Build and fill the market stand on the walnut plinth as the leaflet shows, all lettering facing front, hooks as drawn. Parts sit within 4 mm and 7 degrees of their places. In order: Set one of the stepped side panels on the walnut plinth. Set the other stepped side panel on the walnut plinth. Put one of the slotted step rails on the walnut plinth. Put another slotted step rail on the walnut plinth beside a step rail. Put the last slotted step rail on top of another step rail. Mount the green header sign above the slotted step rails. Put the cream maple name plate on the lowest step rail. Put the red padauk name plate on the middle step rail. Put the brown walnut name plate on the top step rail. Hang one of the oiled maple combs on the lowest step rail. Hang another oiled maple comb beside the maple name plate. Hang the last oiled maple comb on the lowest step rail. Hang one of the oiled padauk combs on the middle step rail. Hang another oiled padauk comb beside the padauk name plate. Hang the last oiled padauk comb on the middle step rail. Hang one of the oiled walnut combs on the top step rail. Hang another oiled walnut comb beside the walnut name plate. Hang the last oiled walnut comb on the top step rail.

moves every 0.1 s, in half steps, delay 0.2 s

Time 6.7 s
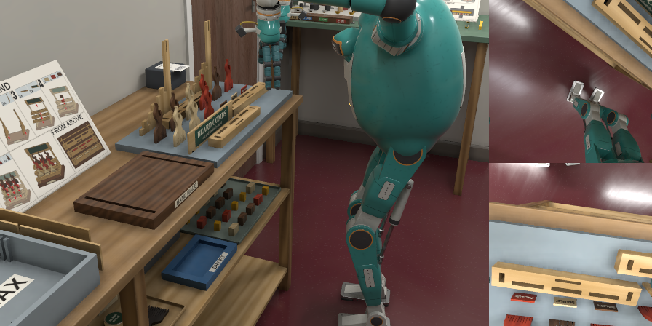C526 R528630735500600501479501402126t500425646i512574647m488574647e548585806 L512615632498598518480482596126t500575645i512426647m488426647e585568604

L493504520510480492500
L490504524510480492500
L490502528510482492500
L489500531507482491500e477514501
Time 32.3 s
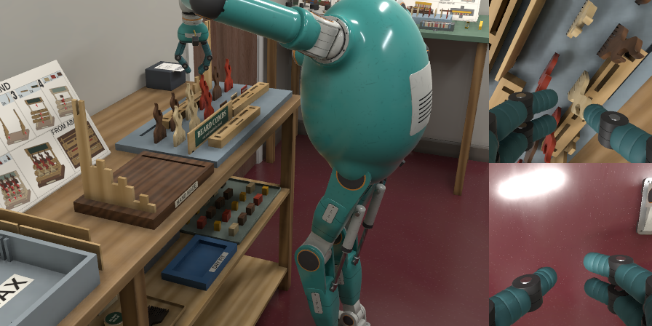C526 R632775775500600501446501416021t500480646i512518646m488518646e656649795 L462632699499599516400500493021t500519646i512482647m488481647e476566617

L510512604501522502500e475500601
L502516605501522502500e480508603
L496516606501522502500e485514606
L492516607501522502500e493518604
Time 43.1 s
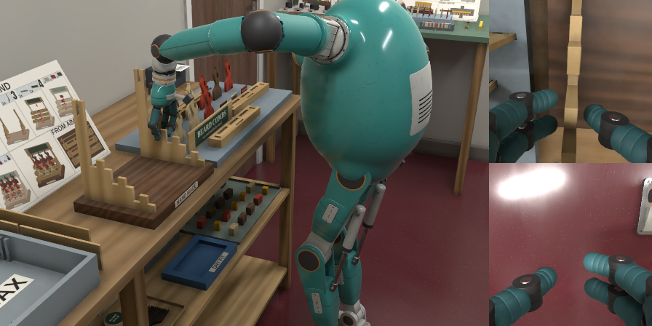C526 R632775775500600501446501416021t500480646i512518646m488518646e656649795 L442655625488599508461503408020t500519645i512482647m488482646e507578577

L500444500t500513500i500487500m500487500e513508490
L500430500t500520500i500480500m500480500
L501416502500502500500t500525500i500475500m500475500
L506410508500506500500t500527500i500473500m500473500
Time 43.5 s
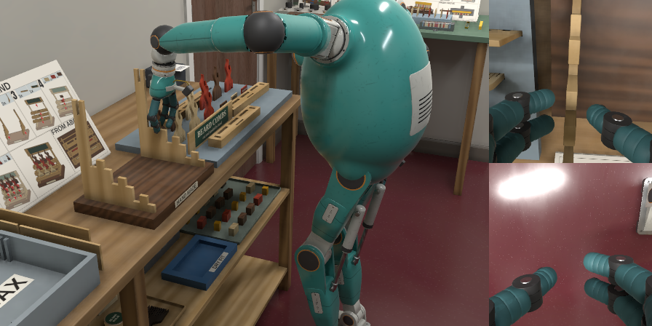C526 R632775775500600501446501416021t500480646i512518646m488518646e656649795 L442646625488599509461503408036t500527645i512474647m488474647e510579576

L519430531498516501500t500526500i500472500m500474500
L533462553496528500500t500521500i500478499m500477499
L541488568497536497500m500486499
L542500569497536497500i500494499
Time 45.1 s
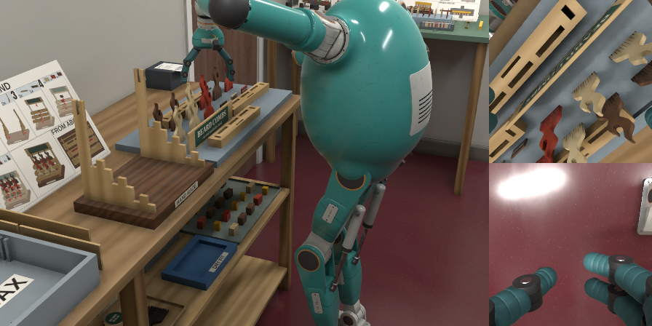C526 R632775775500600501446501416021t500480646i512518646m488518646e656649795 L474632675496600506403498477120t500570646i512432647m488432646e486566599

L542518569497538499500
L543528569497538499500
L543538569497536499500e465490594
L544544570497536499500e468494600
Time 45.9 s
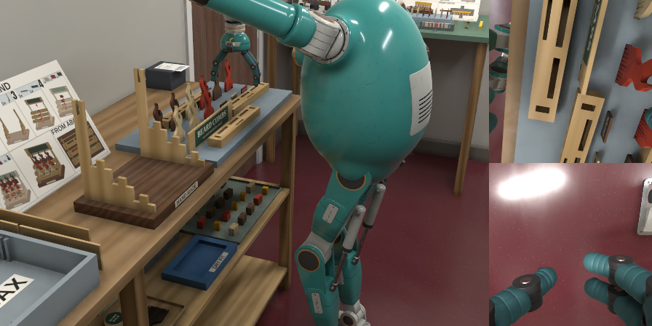C526 R632775775500600501446501416021t500480646i512518646m488518646e656649795 L493645705499600501405499531120t500570646i512432647m488432646e471563639

L510510513502508499500
hold
hold
hold
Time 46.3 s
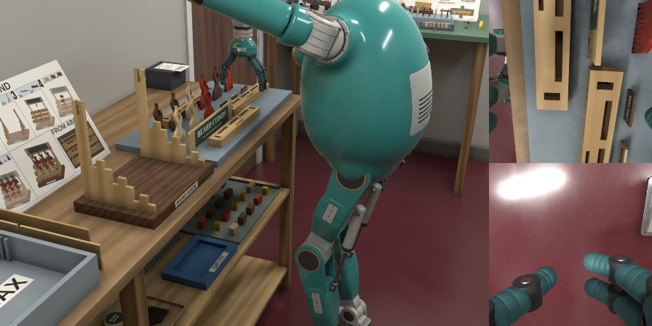C526 R632775775500600501446501416021t500480646i512518646m488518646e656649795 L497649710499600501409499541120t500570646i512432647m488432646e470564645

L500502500
B497504500
L500500500 B492511501
B486519501
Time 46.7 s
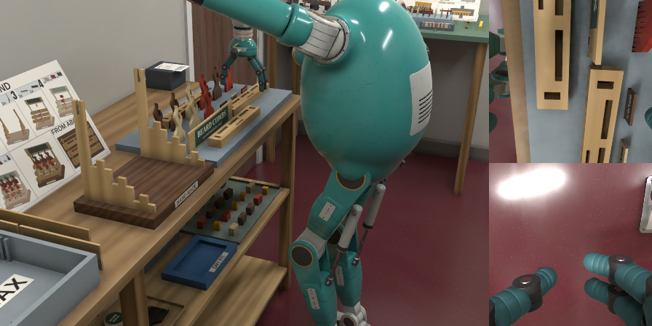C526 R632776774500600501446501416021t500480646i512518646m488518646e656649794 L497649710499600501409499541120t500570646i512432647m488432646e470564645

B481525501
B478529501
B477531501
B478531501
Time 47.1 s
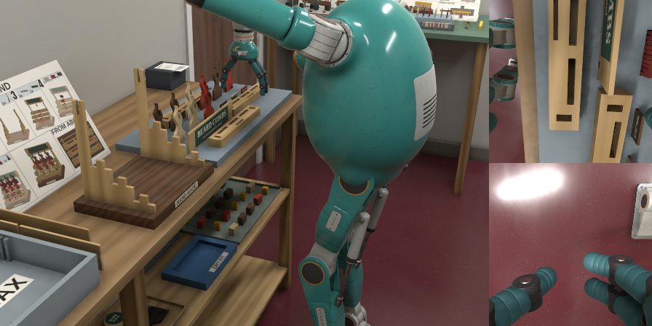C526 R633775762500600501446501416021t500480646i512518646m488518646e657649782 L498649697499600501409499541120t500570646i512432647m488432646e471564632

B480528502
B483523501
B488517501
B494509500
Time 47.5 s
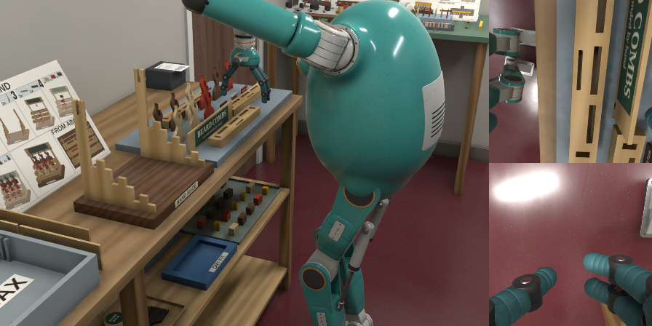C526 R633775746500600501446501416021t500480646i512518646m488518646e657649767 L499649680499600501409499541120t500570646i512432647m488432646e472564616

hold
hold
hold
hold
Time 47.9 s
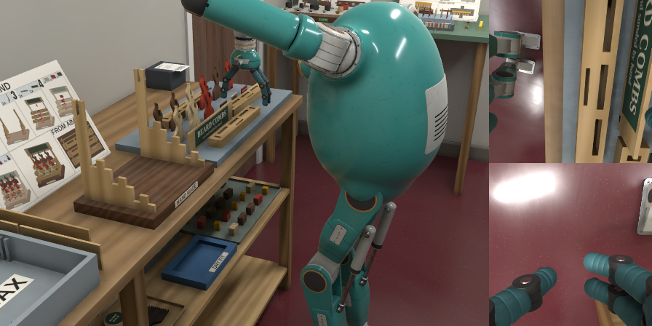C526 R633776744500600501446501416021t500480646i512518646m488518646e657649764 L499649678499600501409499541120t500570646i512432647m488432646e472564613

hold
hold
hold
L500512500
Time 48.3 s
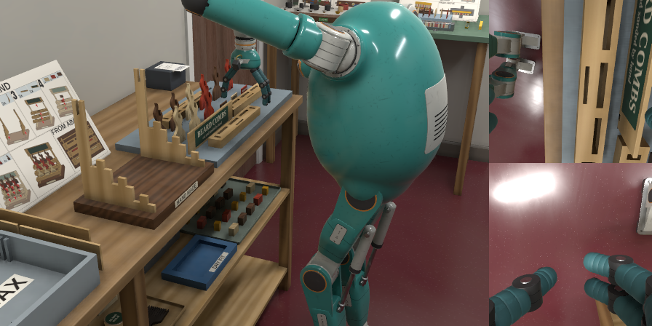C526 R633775744500600501446501416021t500480646i512518646m488518646e657649764 L499649678499600501409499541120t500570646i512432647m488432646e472564613

L500530500
L500550500
L498560501
L498552501
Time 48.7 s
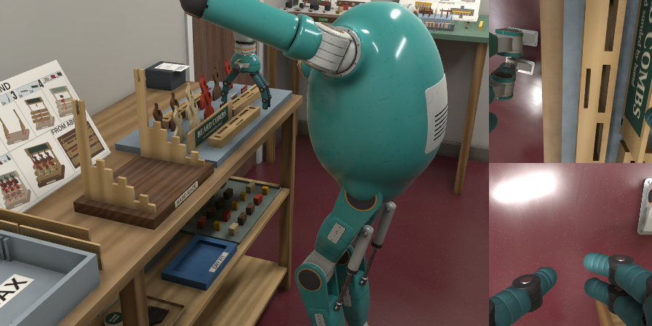C526 R633775744500600501446501416021t500480646i512518646m488518646e657649764 L499655678499600501409499541120t500570646i512432647m488432646e471568615

L500536500
L500518500
hold
hold
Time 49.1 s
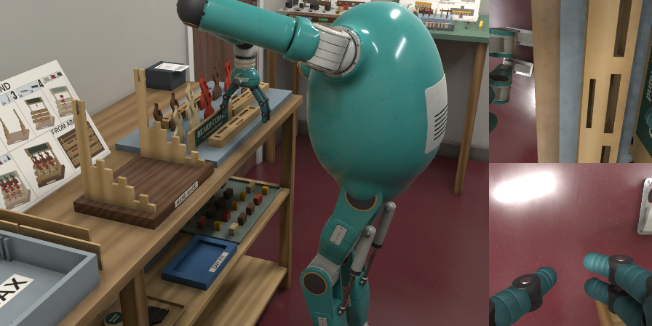C526 R633775744500600501446501416021t500480646i512518646m488518646e657649764 L498663678499600501409499541120t500570646i512432647m488432646e469573618

L500500500
L502502499
L504516500
L507528501
L507534501e498514520
L503532501501500502500
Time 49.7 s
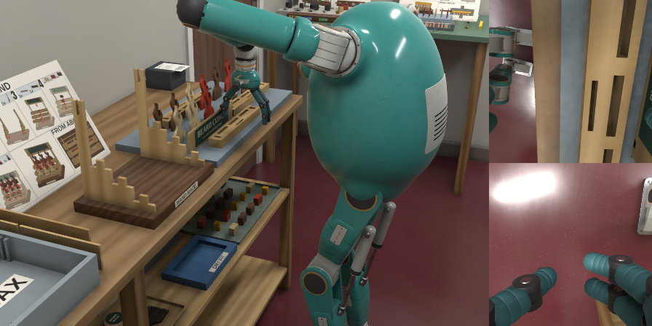C526 R633775744500600501446501416021t500480646i512518646m488518646e657649764 L499666679499600501409499541120t500570646i512432647m488432646e469575619

L500518500
hold
hold
L500500500t500496500i500503500m500503500
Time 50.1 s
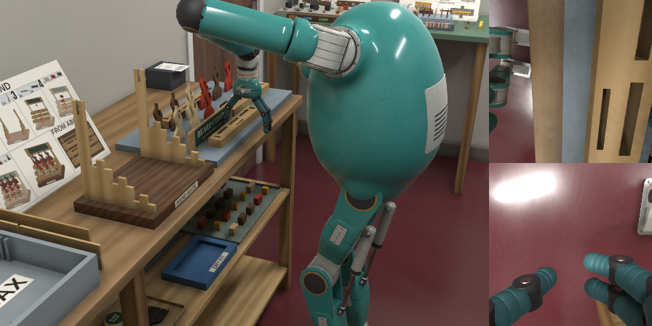C526 R633776744500600501446501416021t500480646i512518646m488518646e657649764 L500671679499600501409498541120t500570646i512432647m488432646e468576621

Lt500494501i500505501m500505501
Lt500498500i500502500m500502500
L498500501t500495501i500504501m500505501
Lt500488502i500509502m500509502
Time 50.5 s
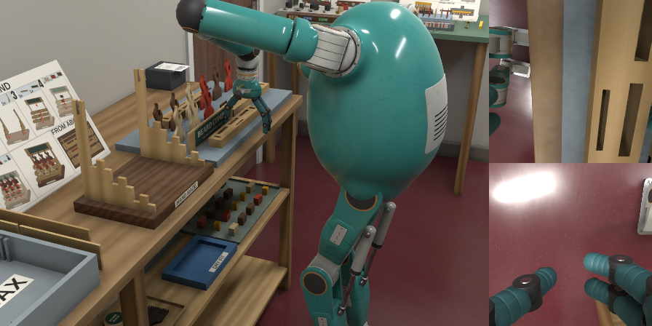C526 R633775744500600501446501416021t500480646i512518646m488518646e657649764 L500671679499600501409498541113t500566646i512436647m488436647e468577621

Lt500480502i500515502m500515502
Lt500477502i500517502m500517502
Lt500485501i500511501m500511501
Lt500514497i500492498m500492498
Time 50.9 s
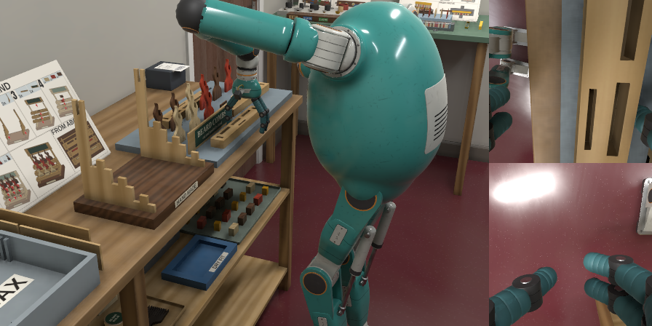C526 R633775744500600501446501416021t500480646i512518646m488518646e657649764 L499671679499600501409498541083t500549648i512449649m488450649e468577621

Lt500517496
Lt500511497i500492498m500493498
Lt500500499i500499499m500498499
Lt500495500m500502499
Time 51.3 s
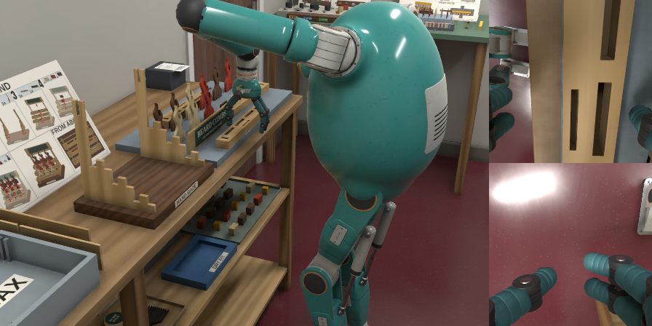C526 R633775744500600501446501416021t500480646i512518646m488518646e657649764 L499671679499600501409498541099t500559646i512443648m488444647e468577621

Li500503499m500503499
L498500501t500496500i500499500m500499500
Lt500490501i500505501m500504501
Lt500499500i500502500m500503500
Lt500494500i500508500m500510500
Lt500502499i500500499m500501499
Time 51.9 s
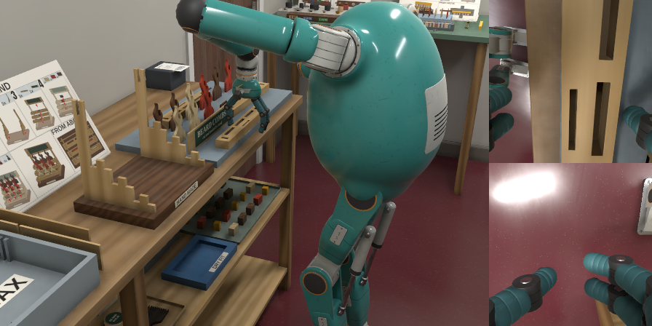C526 R633775744500600501446501416021t500480646i512518646m488518646e657649764 L499671679499600501409498541085t500549646i512448647m488448647e468577621

Lt500499500i500501500m500502500
Lt500492500i500507500m500507500
Lt500499500i500500499m500501500
Lt500493500i500507500m500507500
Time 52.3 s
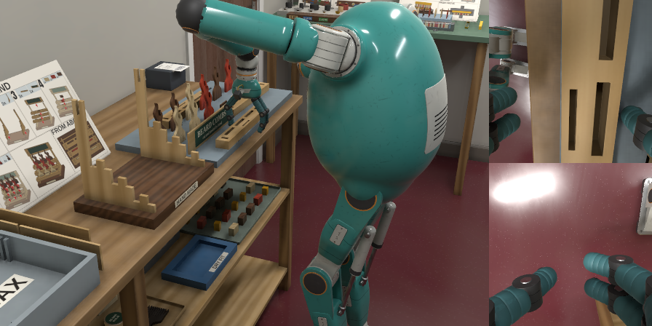C526 R633775744500600501446501416021t500480646i512518646m488518646e657649764 L499671679499600501409498541079t500548646i512451647m488453647e468577621

Lt500502500i500500499m500498500
Lt500500499i500503500m500501500
Lt500499500i500503500m500502500
Lt500493499i500507500m500508499
L498500501t500498500i500501500m500501500
Lt500490499i500507499m500506499
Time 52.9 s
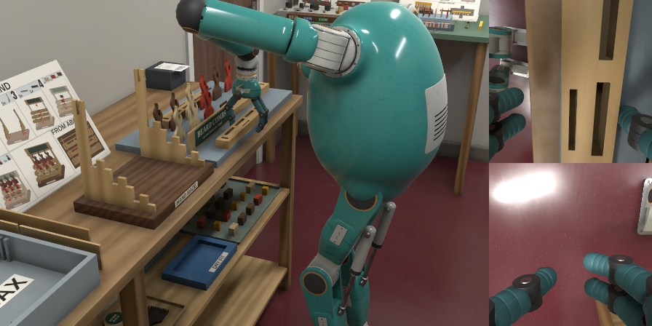C526 R633775744500600501446501416021t500480646i512518646m488518646e657649764 L499671679499600501409498541071t500544645i512457647m488457647e468577621

Lt500499500i500501500m500499500
Li500503500m500503500
Lt500498500
Lt500492500i500506500m500507500
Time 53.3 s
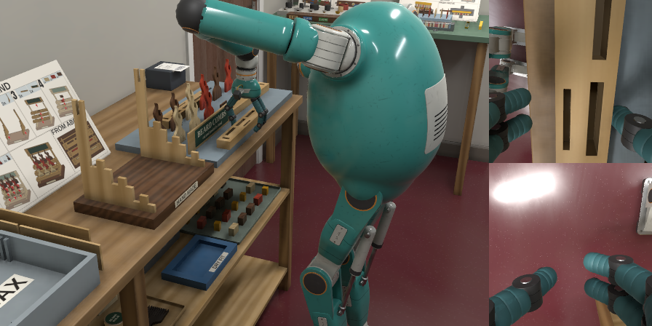C526 R633775744500600501446501416021t500480646i512518646m488518646e657649764 L499671679499600501409498541061t500540645i512461646m488461646e468577621

Lt500484498i500511499m500511499
Lt500477495i500517497m500517497
L500500500t500502501i500499501m500499501
Lt500510502i500495501m500494501
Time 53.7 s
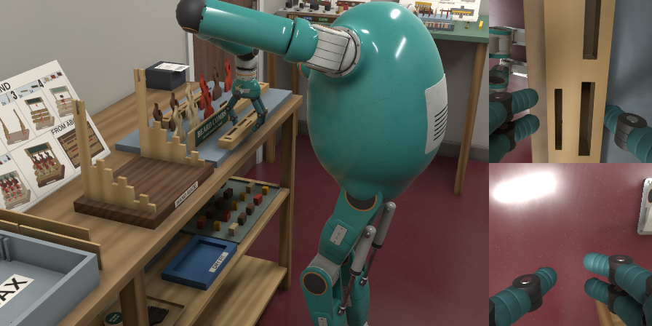C526 R633775744500600501446501416021t500480646i512518646m488518646e657649764 L499671679499600501409498541039t500526644i512471645m488471645e468577621

Lt500511502i500494501m500493501
Lt500505500i500497500m500497500
Lt500501500i500499500
Lt500496500i500503500m500503500
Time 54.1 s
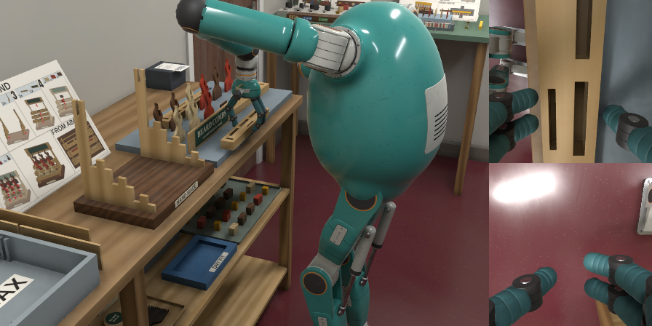C526 R633775744500600501446501416021t500480646i512518646m488518646e657649764 L499671679499600501409498541054t500537646i512465647m488466647e468577621

Lt500494499i500504500m500504500
Lt500497500i500503500m500503500
Lt500493498i500505499m500505499
Lt500487497i500510498m500510498
Lt500496500i500505500m500505500
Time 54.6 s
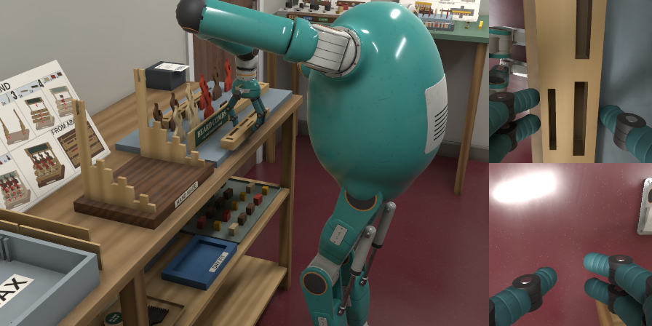C526 R633775744500600501446501416021t500480646i512518646m488518646e657649764 L499671679499600501409498541047t500532645i512469647m488469647e468577621

Lt500501501i500501501m500500501
Lt500492498i500507499m500506499
Lt500482494i500514496m500513496
Lt500477492i500518495m500517495
Li500517495
Lt500478492i500519495m500518495
hold
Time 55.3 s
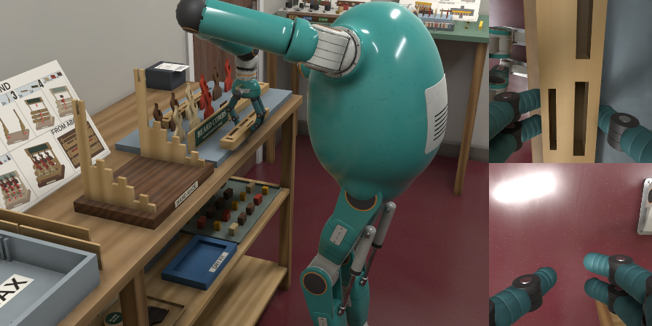C526 R633775744500600501446501416021t500480646i512518646m488518646e657649764 L499671679499600501409498540036t500526644i512472646m488473646e468577621

hold
L494486492
L488474477
L476464452
L467458429
L460456415
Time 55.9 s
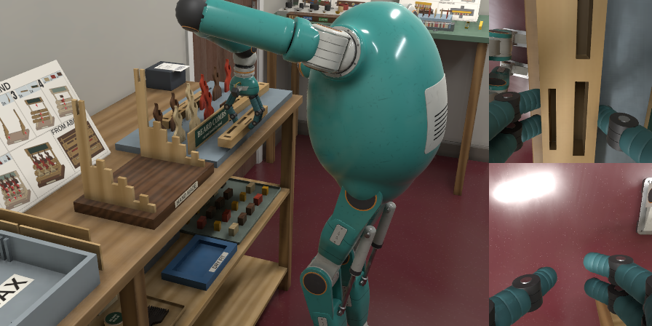C526 R633776744500600501446501416021t500480646i512518646m488518646e657649764 L496666673498600501409498541036t500526644i512473646m488473646e469574613

L459456411498502501500
L456458410e545482384
L456460410
L456462408
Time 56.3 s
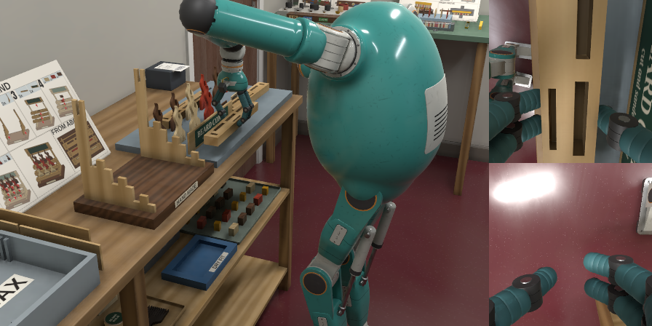C526 R633775744500600501446501416021t500480646i512518646m488518646e657649764 L487657654498600501409498541036t500526644i512473646m488473646e476569586

L455466406497500499500
L455470406
L455474406498500501500
L454480404
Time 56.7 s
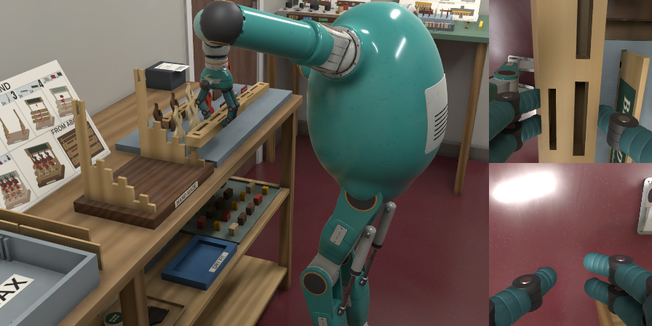C526 R633775744500600501446501416021t500480646i512518646m488518646e657649764 L477649634499600501409498541036t500526644i512473646m488473646e490572563

L454488404
L454498404498500501500
L451506403
L451512403e542516472
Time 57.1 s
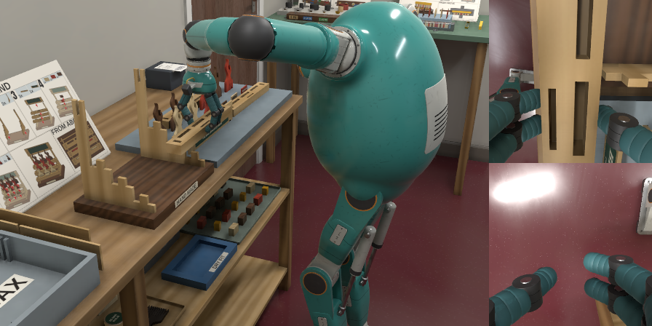C526 R633775744500600501446501416021t500480646i512518646m488518646e657649764 L466647612498600500409498541036t500526644i512473646m488473646e505576549

L452518405e534516477
L457524412e524510486
L461526421e514504492
L474530448e504502498
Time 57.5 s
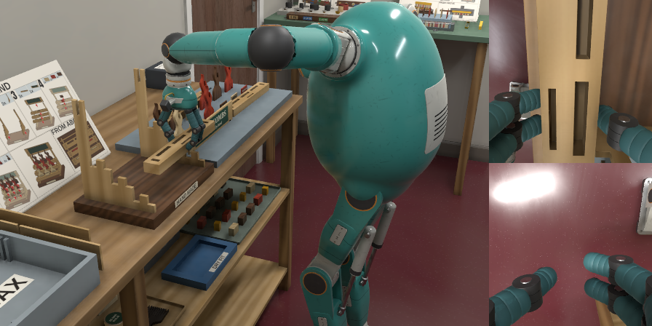C526 R633775744500600501446501416021t500480646i512518646m488518646e657649764 L456651592498600500409498541036t500526644i512473646m488473646e513578544

L486530477e496500502
L498520494496502502500
hold
L500500500
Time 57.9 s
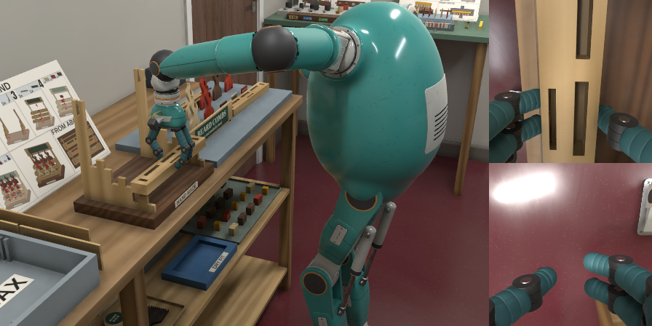C526 R633775744500600501446501416021t500480646i512518646m488518646e657649764 L452657584498600499409498542036t500526644i512473646m488473646e513579544

hold
L500500500
L501504502502498499500
L502510504
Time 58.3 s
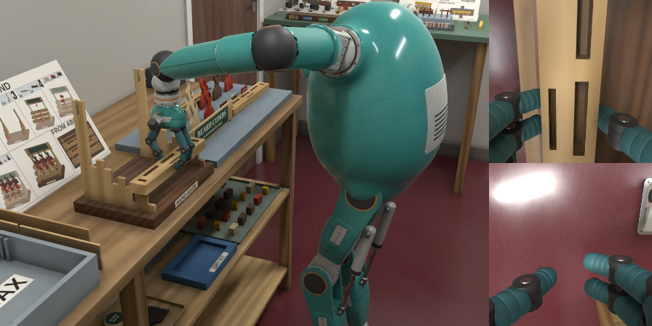C526 R633775744500600501446501416021t500480646i512518646m488518646e657649764 L452657584497600499409498542036t500526644i512473646m488473646e512579544

L502510504
L501508502
L498504501
L498502501
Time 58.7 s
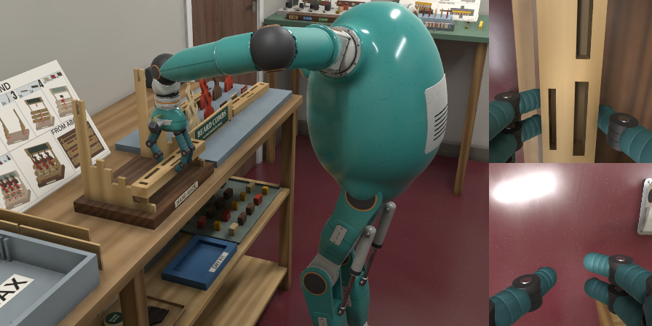C526 R633775744500600501446501416021t500480646i512518646m488518646e657649764 L452659585498600499409498541036t500526644i512473646m488473646e512578544

L498500501500498500500
L498500501
L500502500
L502504499
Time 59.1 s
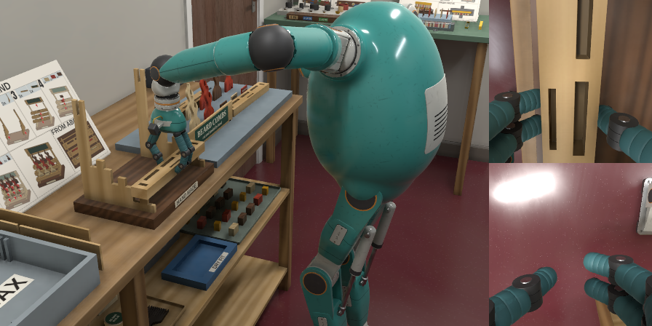C526 R633775744500600501446501416021t500480646i512518646m488518646e657649764 L452660585498600499409498541036t500526644i512473646m488473646e511578545

L502502499502500499500
L500502500502502499500
L498502501
L498502501
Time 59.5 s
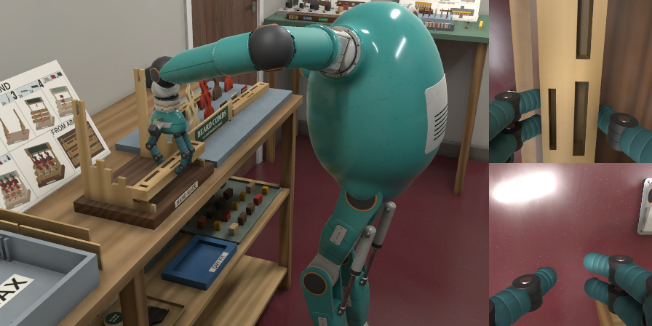C526 R633775744500600501446501416021t500480646i512518646m488518646e657649764 L452661585498600500409498541036t500526644i512473646m488473646e511578545

L500502500502500499500
L500502500
L499502498
hold
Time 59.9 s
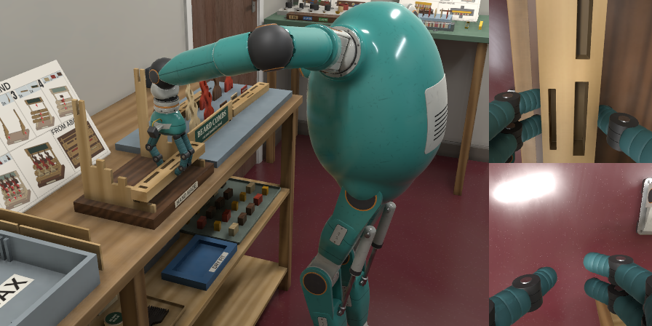C526 R633775744500600501446501416021t500480646i512518646m488518646e657649764 L452661585499600501409498541036t500526644i512473646m488473646e511578545

hold
hold
L501506502
L500512500
L500514500
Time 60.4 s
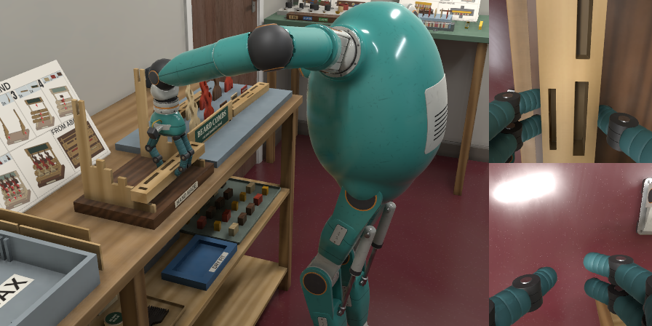C526 R633775744500600501446501416021t500480646i512518646m488518646e657649764 L452662585498600501409498541036t500526644i512473646m488473646e511578545

L500512500t500483495i500514496m500513497
L500508500t500494499i500505499m500505499
Lt500501500i500499500m500499500
Lt500502500i500498500m500498500
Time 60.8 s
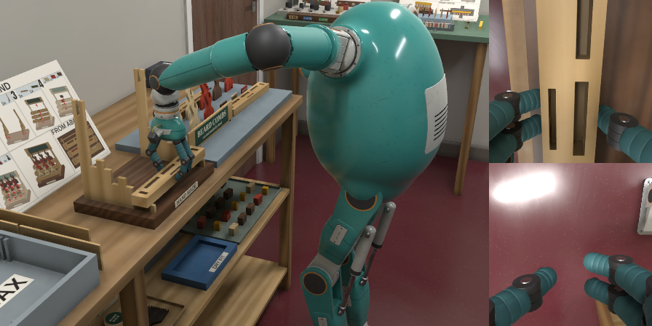C526 R633775744500600501446501416021t500480646i512518646m488518646e657649764 L452665585499600501409498541037t500527645i512472646m488473646e510578545

Lt500503500i500497500m500497500
Lt500504500i500496500m500496500
Lt500506500i500495500m500494500
Lm500496500
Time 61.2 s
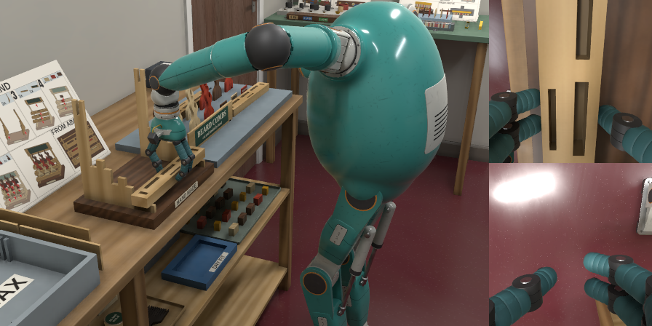C526 R633775744500600501446501416021t500480646i512518646m488518646e657649764 L452665585499600501409498541044t500530645i512469647m488470646e510578545

Lt500504500m500497500
hold
L500496500
L500480500
L502464504500502500500
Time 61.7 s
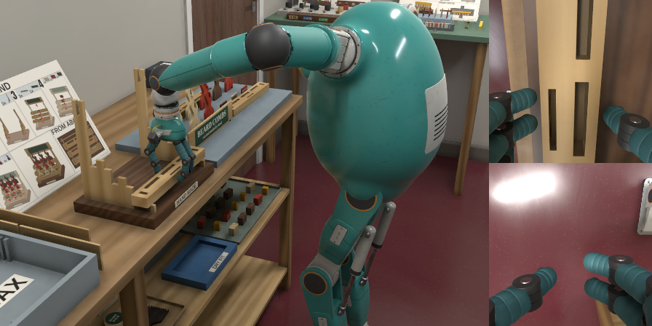C526 R633775744500600501446501416021t500480646i512518646m488518646e657649764 L452665585499600501409498541053t500535645i512465647m488465646e510578545

L509454518500514500500
L520454533500526500500
L526458541500534500500
L525462546500538500500
